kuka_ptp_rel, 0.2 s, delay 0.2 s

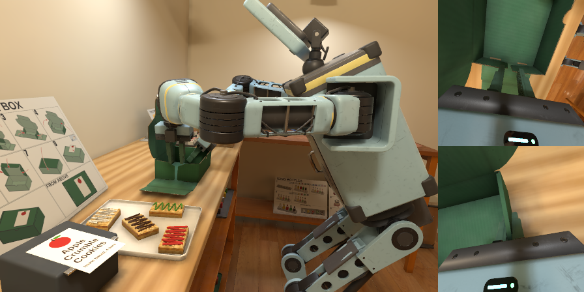R joints 130 25 -116 114 -129 70 -78, 551 -92 22, 59 -1 -81, -1 -100 1, 7. L joints 117 34 -83 92 94 -88 -33, 544 131 77, -4 -17 -98, -100 3 3, 27. Torso joints 360. Base. Camera 287 994 326, 13 -97 -22, -99 -15 5

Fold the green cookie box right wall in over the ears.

R: PTP_REL {A1 -0.37, A2 -0.06, A3 -0.04, A4 -0.24, A5 -0.03, A6 -0.14, A7 -0.08}
L: PTP_REL {A1 0.34, A2 3.25, A3 0.40, A4 0.19, A5 0.91, A6 -0.62, A7 4.74}
L: GRIP(18.0)
SET_torso({t1 4.7})
